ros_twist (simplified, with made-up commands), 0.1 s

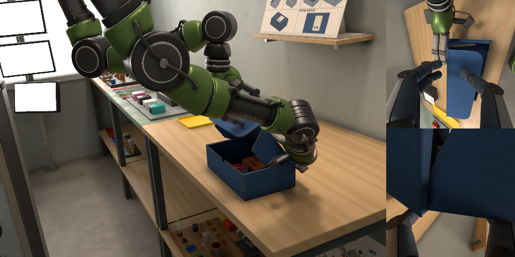R 618 -32 894, 18 91 -38, -39 42 82, 80, tips 0 -49 145, 12 49 147, -12 48 147. L 510 -35 1015, 54 0 -84, -84 0 -54, 33, tips 0 26 146, 12 -24 146, -12 -24 146. Base. Camera 130 -853 1301, 26 91 -33, 95 -30 -9

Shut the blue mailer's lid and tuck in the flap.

right_twist: {linear: {x: -0.005, y: -0.001, z: 0.001}, angular: {x: 0.00, y: 0.00, z: 0.00}}
right_gripper: {position: 0.079}
right_thumb: {thumb_x: 0.000, thumb_y: 0.000, thumb_z: 0.000}
right_index: {index_x: 0.000, index_y: -0.007, index_z: -0.011}
right_middle: {middle_x: 0.000, middle_y: 0.000, middle_z: 0.000}
left_twist: {linear: {x: -0.004, y: 0.001, z: -0.038}, angular: {x: 0.02, y: 0.13, z: -0.02}}
left_gripper: {position: 0.032}
left_thumb: {thumb_x: 0.000, thumb_y: 0.000, thumb_z: 0.000}
left_index: {index_x: 0.000, index_y: 0.000, index_z: 0.000}
left_middle: {middle_x: 0.000, middle_y: 0.000, middle_z: 0.000}
cmd_vel: {linear: {x: 0.000, y: 0.000}, angular: {z: 0.00}}
